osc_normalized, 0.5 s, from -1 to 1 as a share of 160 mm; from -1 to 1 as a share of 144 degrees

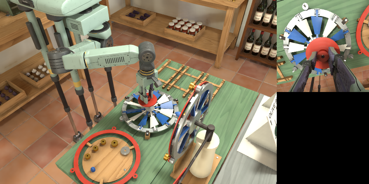R 625 -141 145, 0 -1 -100, -29 -96 1, 28. Base. Camera 1052 -776 907, -44 58 -69, 82 56 -5

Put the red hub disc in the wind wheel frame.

[-0.005, 0.105, -0.092, 0.000, 0.000, 0.000, 0.70, 0.000, 0.000, 0.000]
